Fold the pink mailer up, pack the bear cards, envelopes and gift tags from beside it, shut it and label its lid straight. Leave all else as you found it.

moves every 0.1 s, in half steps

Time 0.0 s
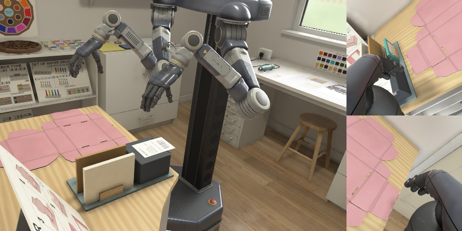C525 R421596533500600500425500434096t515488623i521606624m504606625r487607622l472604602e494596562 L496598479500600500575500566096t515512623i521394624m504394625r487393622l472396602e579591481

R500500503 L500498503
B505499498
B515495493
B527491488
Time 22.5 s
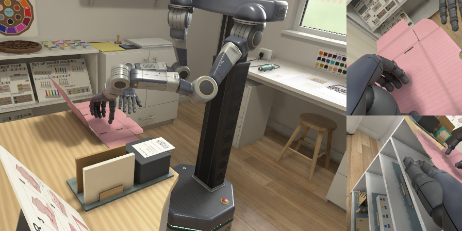C525 R463655569505595471516470406030t556604574i527643597m505653601r482645597l461621588e521617640 L444632507498600498564500423047t515484624i521423625m504422625r488421622l472420609e536590499

hold
hold
hold
hold
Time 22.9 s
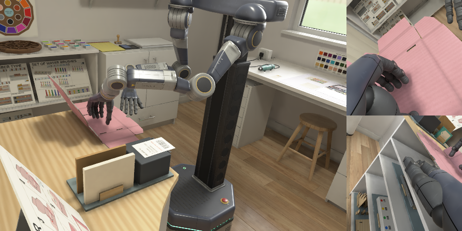C525 R464656569505595470516469406030t556604574i527643597m505653601r482645597l461621587e522616643 L443632506498600498563500423047t515484624i521423625m504422625r488421622l472420609e533587499

hold
hold
R501500499
R501500499
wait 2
R491522466 L500512489
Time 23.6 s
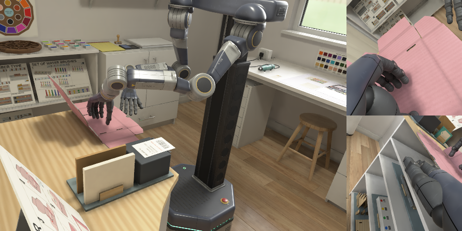C525 R464656568505595470516469406030t556604574i527643597m505653601r482645597l461621587e522616642 L443632506498600498563500423047t515484624i521423625m504422625r488421622l472420609e533587499

R481542434 L500526480499498501500
R476528431 L501528484
R476500448 L503522494
R496468479504504501500 L503518497
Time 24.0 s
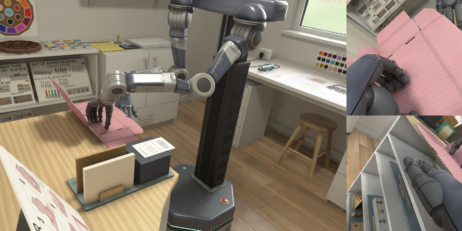C525 R459662555505595470516469406030t556604574i527643597m505653601r482645597l461622587e517619628 L443636504497600498564501423047t515484624i521422625m504422625r488421622l472420609e533587499

R514446503510510501500
R517436506511514503500
R511432500511514503500
R506434494513514501500l499502496 L504518499t500500501
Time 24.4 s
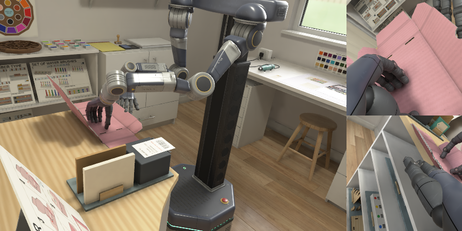C525 R462649556502597478507478403030t556604574i527643597m505653601r482645597l461621588e518618634 L443636504497600498564501423047t515484624i521422625m504422625r488421622l472420609e533587499

R500440489513514501500l499503496
R490444479513514501500l499504494 Lt499500501
R480448472514516503500l498505492
R469460466516512501500l498505492 Lt499502500
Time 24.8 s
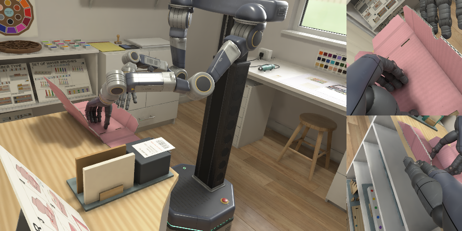C525 R460638553500599489496489401030t556604574i527643597m505653601r483643599l462619590e515619625 L442636503497600497564500423045t515482625i520422625m504422625r488421622l472420609e532587499

R463472463514506500500l498505491 Li501501501
R460488466511502500500r498502497l498504492 Lt500503500
R466500472511502500500l498503493
R479504485r495504495l500501500 Lt501504500
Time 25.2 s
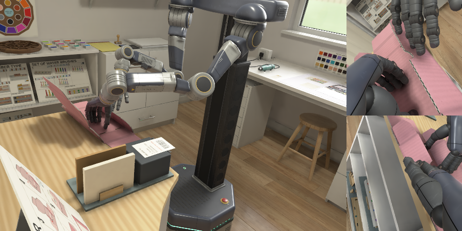C525 R452635546500600499493499400030t556604574i527643597m505653601r487641601l459624581e510617607 L442636503496600498564501423045t514482624i520422626m504422625r488421622l472420609e533587499

Rr494505494l500501500
Rr494504495l501500502 Li501501500
R497502500r494503496l501498504 Lt501504501
Rr494502497 Lt501504501
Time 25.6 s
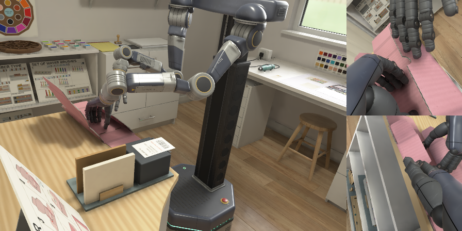C525 R451635546500600500493500400030t556604574i527643597m505653601r484646596l460625582e509617606 L442636503496600498564501423046t515483624i521422626m504422625r488421622l472420609e533587499

Rr494502497 Lt501505501
hold
Rr495502497 Li502501500
hold
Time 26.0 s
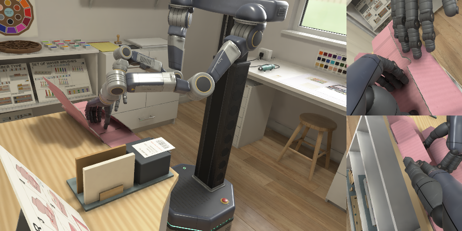C525 R451635546500600500493500400030t556604574i527643597m505653601r483646595l460623585e509617606 L442636503496600498564501423046t515483624i521423626m504422625r488421622l472420609e533587499

R503502503r495502498 Lt501506501
R524502518492502500500 Li501500500
R545500534484502501500r495501500 Lt501506500
R552498541489500500500r498498502
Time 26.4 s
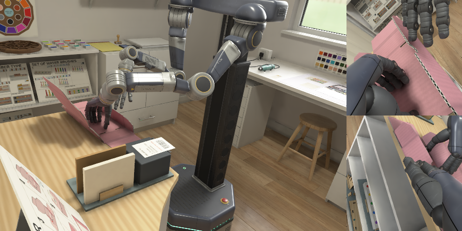C525 R458635551499600493493493401030t556604574i527643597m505653601r478648594l460623585e513619616 L442636503496600497564500423046t515483624i522423625m504422625r488421622l472420609e532587499

R548498539r499499501 L510518501t501507500
R538500541499500499500r501500499 L510504507
R528500545r503502498 L510492518501500496500i500499500
R524500547r504502498 L520490551507496493500t500501500
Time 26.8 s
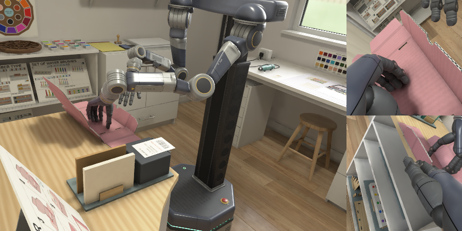C525 R465634560499600491493491401030t556604574i527643597m505653601r480645597l460623585e517618633 L443635506498600499565500424052t516489625i522422625m504422625r488421622l472420609e533588499

R526500548 L533492578510490490500t499496500i499500500
R527500549e513484566 L541498569508488489500t499495500e531530506
R524500549 L541498547508492491500
R513500552503500494500r500500499 L538500532506496494500
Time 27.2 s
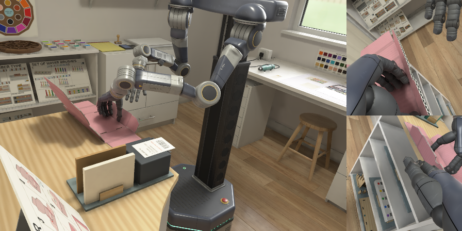C525 R470634571500600491493491401030t556604574i527643597m505653601r482646596l460623585e521615648 L452634520505600505570500429047t515485625i521423625m504422625r488421622l472420609e540595501

R502500558504500490500 L537502531503498497500
R497502562504500487500 L538500530
R493502561504500487500r500501498 L537498528
R473500547506500486500r500501498 L523498517
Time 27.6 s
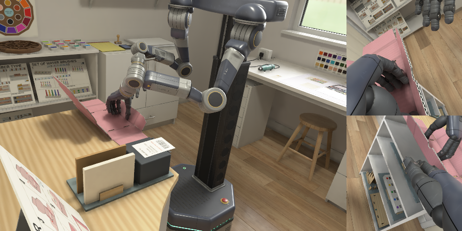C525 R469634584509599494492495400030t556604574i527643597m505653601r483643600l460623585e524613650 L460634526506600506571500429047t515485625i521423625m504422625r488421622l472420609e547601503

R453500530506502486500 L506500503
R449500514506502489500 L489498472496504504500
R456500504504500490500 L479494448492508509500
R466500500503500492500 L479492445492508509500
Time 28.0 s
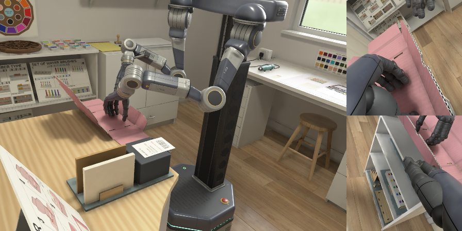C525 R458635587518598496491498400030t556604574i527643597m505653601r483642601l460623585e517619625 L456634519502600502568500426047t515485625i521423625m504422625r488421622l472420609e546599501

R472498500503500494500e461496417 L483492452492508509500
R473498504504500496500e462496465 L486492460493508510500
R483498506e475498492 L493496479
L499498493
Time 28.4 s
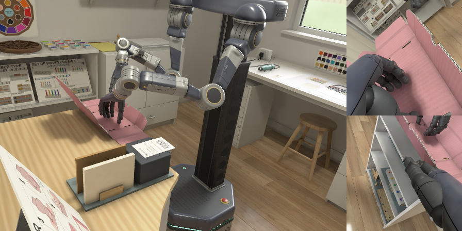C525 R454634588521598498491500400030t556604574i527643597m505653601r483642601l460623585e510618614 L453633511497600498565501424047t515485625i521423625m504422625r488421622l472420609e544596499

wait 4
R501500501
hold
hold
Rt503498501i500499502m500500501
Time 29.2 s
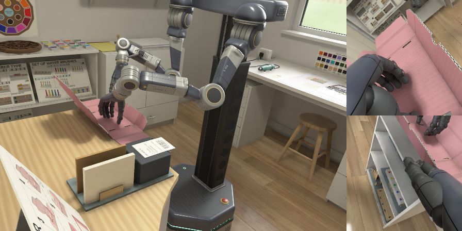C525 R454634588520598498490500400030t556604574i527643597m505653601r483642601l460623585e510618615 L453633511497600498565500424047t515485625i521423625m504422625r488421622l472420609e544596499

Rt519481511i498491510m500493507r500501499
Rt521453530i496481518m500482515r501495505l502497504
Rt499426543i495473520m499467519r503480515l505491510
Rt455412538i497474515m499466515r504474517l508489511
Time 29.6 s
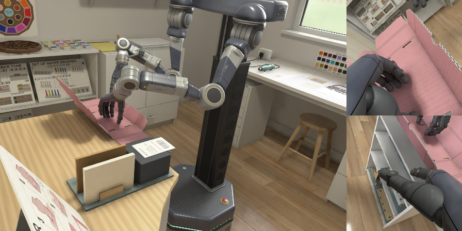C525 R454634588520598498491500400055t576558604i523624615m504633618r484633610l463619590e510618615 L453633511497600498565500424047t515485625i521423625m504422625r488421622l472420609e544596499

Rt445432519i498482509m500476508r503475511l508489510
Rm500486503l505493506
Rt483483497r501493501l503495504
Rm500497500r500498500l502496503
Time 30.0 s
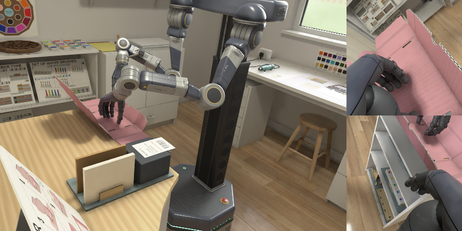C525 R454634588520598498491500400096t521491624i521606624m504607626r487608621l470608600e510618615 L453633511497600498565500424047t515485625i521423625m504422625r488421622l472420609e544596499

Rt494497499
hold
hold
R484500470500498500500t499506502i500493502m500495500r500495500l500496502 L493512504500496500500
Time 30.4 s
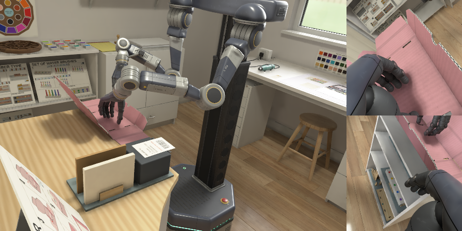C525 R454634588520598498490500400096t516488623i521606624m504606625r487607621l472605602e510618615 L453633511497600498565500424047t515485625i521423625m504422625r488421622l472420609e544596499

R470502442500496500500 L484524507500494500500
R473502445i500495501m500495500r500495500 L490526504
R480500460t500504501m500501500l500498501 L497518500
R479500470500504500500t500510502i500496501m500499500 L503520500
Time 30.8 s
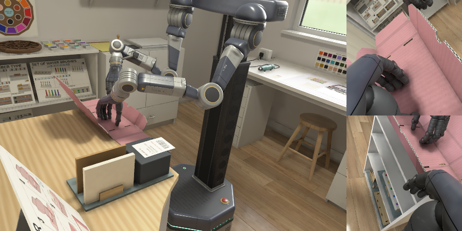C525 R448635577521598499492500400091t515494625i521599626m504601625r487600621l472601604e504617607 L451636512497600498567500426049t516486625i521423625m504422625r488421622l472420609e542596500

R472500472500508500500t499500500i500499500 Lt499497500i500499500
R465494468499512501500t500506501i500496501m500496500
R463488463499516501500t500512501i500493501m500495500 L503520500500500500500t499496500
R472480455500516500500t500515501i500492501m500496500 Lt499495500i500501501m500501500
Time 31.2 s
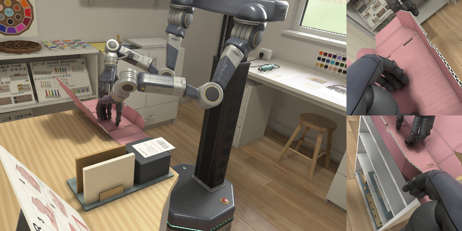C525 R441634570520598496484500401077t515503627i521594627m504597626r487600622l472599605e500615602 L451636512497600498567500426049t516487625i521423625m504422625r488421622l472420609e542596500

R483474449500516500500t500491498i500505499m500503500 Lt499491499i500503500m500502499
R500476446500518500500 Lt499489499i500504500
R515484445500516500500m500505500 Lt499490499
R528492452501514501500m500504499 Lt499491499i499503500
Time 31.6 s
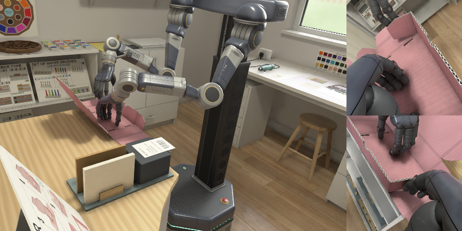C525 R440629558520598494471500404087t515496625i521597626m504599626r487600622l472599605e501613598 L451636512497600498567500426047t516486624i522423625m504424624r488421622l472420609e542596500

R530496465500512500500i501503499m500500499e531508508 Lt499493500i499502500m500500501
R501496493497512494500m500499500e508500494 Lt499495500
R463496517496514490500i501503499 Lt500496500i500501500m500499500
R425504519501512487500 Lt500497500i500501500m500499500
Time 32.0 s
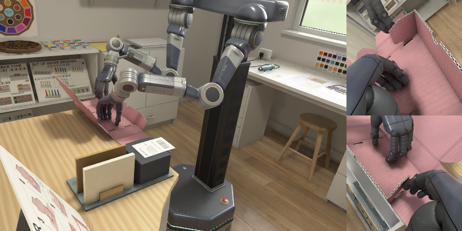C525 R440628555523597491461500408090t515495625i521599625m504600625r487600622l472599605e502613597 L451636512497600498567500426046t515485624i521423625m504424625r488421622l472420609e542596500

R401512506508508486500i500501500
R391508496511508486500i500499500 Lt500498500
R390502486514508489500 Li500499500
R397498465513506493500
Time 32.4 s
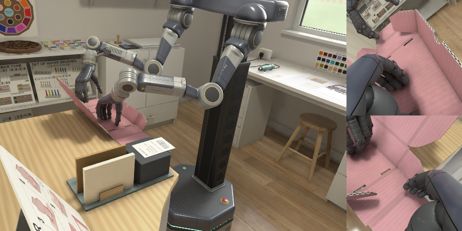C525 R418630555534594497456512411090t515495625i521599625m504600625r487600622l472599605e481602587 L451636512497600498567500426047t516486624i521424625m504423625r488421622l472420609e542596500

R412498444508504497500 Li499500500
R453500431507500499500 Lt499496500
R498502434507498499500 Lt499495500
R532506467504504501500e530508481 Li500501501
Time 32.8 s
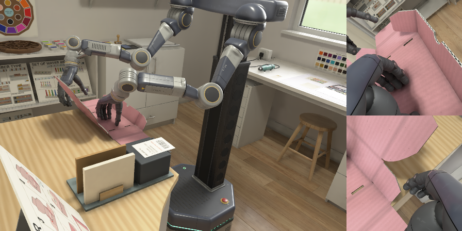C525 R407630542537593503457520412090t515495625i521599625m504600625r487600622l472599605e469590583 L451636512497600498567500426047t516486624i521424625m504423625r488421622l472420609e542596500

R552506504500510503500
R559496522497516503500
R558484521494522503500 Lt499496500i499500500
R559484508492528506500 Lt499497500
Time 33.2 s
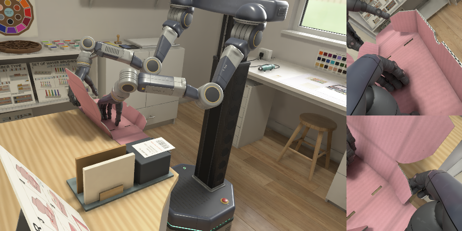C525 R419629544534594496446517418090t515495625i521600625m504600625r487600621l472599605e484600583 L451636512497600498567501426047t516486624i521424625m504423625r488421622l472420609e542596500

R559490491489534509500i500499501
R554502472487536510500
R547514459489534511500 Lt500498500
R542516455490526510500
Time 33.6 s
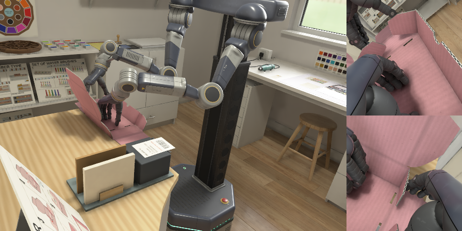C525 R430629539523595480424505435090t515494625i520599626m504599625r487600621l472599605e503610590 L451636512497600498567500426047t515485624i521424625m504423625r488421622l472420609e542596500

R538514456493518507500i501500500
R534510460i502499500e531508511
R527506467500502500500i502500500 Lt500497500
R514504480t502499500 Lt500496500
